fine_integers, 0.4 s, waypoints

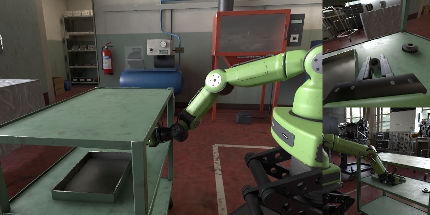R 659 -195 550, 94 -23 -25, -24 -97 0, 25. Camera 393 705 936, 14 -96 -25, -99 -15 -1
65861,-19468,54971,23599,-2827,18184,2507

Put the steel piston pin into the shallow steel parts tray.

69202,-8048,55343,24681,-179,19249,0
